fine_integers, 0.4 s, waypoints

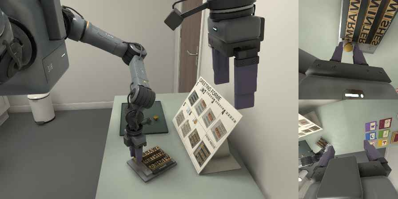R 512 -358 533, 15 -1 -99, -1 -100 1, 94. L 321 34 50, 0 0 -100, 53 -85 0, 33. Base. Camera 348 -714 697, 4 89 -45, 100 -6 -2
51197,-35812,53250,31209,-131,2300,9400,32082,3384,5030,30196,8659,4,3348,0,0,0

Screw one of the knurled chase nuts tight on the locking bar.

51204,-35805,53265,31209,-130,2300,9400,32148,3343,5071,23075,21313,30,3348,-1,-18,0
